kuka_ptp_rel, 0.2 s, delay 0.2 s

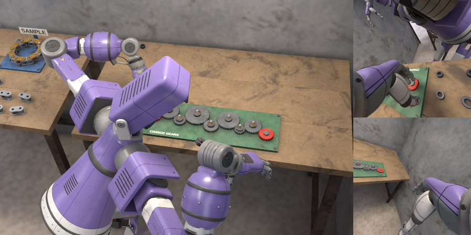R joints 83 103 9 118 111 -102 30, 320 -364 307, 0 0 -100, 100 0 0, 96, tips 15 -12 123, 21 106 124, 4 106 125, -13 107 122. L joints 89 111 -50 134 138 -71 -71, 278 282 84, 0 0 -100, 1 100 0, 42, tips 15 -18 124, 24 -75 125, 6 -76 125, -10 -40 65. Torso joints 297. Base. Camera -134 -956 1390, 27 61 -74, 88 -47 -6

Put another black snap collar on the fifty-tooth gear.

R: PTP_REL {A1 -0.14, A2 0.07, A3 0.07, A4 0.00, A5 0.03, A6 0.09, A7 0.00}
L: PTP_REL {A1 2.11, A2 6.64, A3 -7.62, A4 -0.34, A5 -1.04, A6 -3.37, A7 -10.95}
L: GRIP(42.5)
